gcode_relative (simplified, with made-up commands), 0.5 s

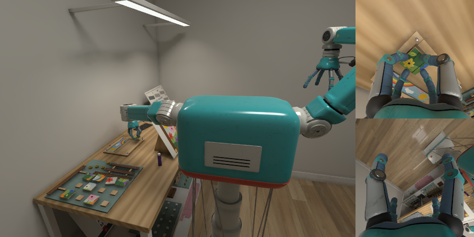R 280 -396 464, 0 0 -100, 0 100 0, 126, tips 0 -73 123, 72 0 123, 0 72 123, -72 0 123. L 408 682 51, -1 -9 -100, -3 -100 9, 37, tips 0 25 122, 26 0 123, 0 -25 123, -26 0 123. Base. Camera -730 17 654, 90 26 -35, 26 -96 -4

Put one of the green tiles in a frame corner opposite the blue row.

T2 G91 G1 X-0.2 Y0.6 Z-8.1 A0.0 B0.0 C0.0 S22.5
